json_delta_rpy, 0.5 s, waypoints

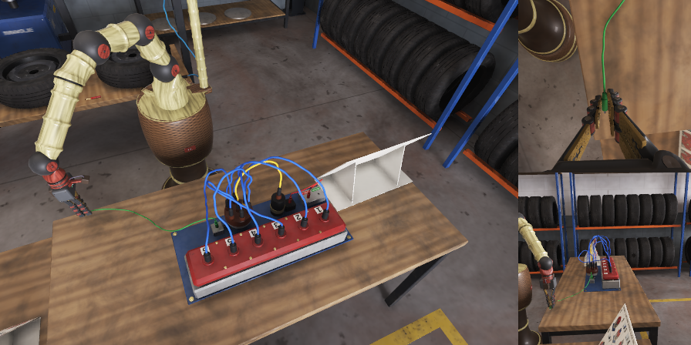R 437 -510 59, 2 4 -100, 98 -18 1, 11. Base. Camera 1349 -217 1059, -58 32 -75, 47 88 1

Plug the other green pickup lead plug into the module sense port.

{"arm": {"position": {"x": 19.5, "y": 155.0, "z": 22.1}, "rotation": {"roll": 27.2, "pitch": -4.2, "yaw": -21.7}, "grip": 0.00}, "base": {"forward": -0.1, "left": -0.2, "turn_left": 0.0}}
